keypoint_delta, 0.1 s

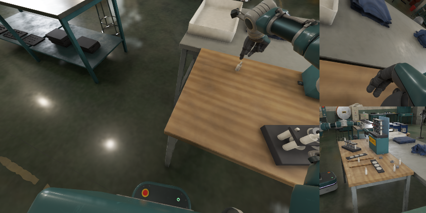R 409 411 566, 0 100 -2, 82 1 57, 34, tips 15 22 125, 23 71 126, 6 71 125, -10 40 66, -21 39 60. Base. Camera 504, 0 84 55, 100 0 0

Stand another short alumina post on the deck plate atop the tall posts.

R500510499497500498504500503t500500500i500500499m500500500r500500500l500500500 B500500500
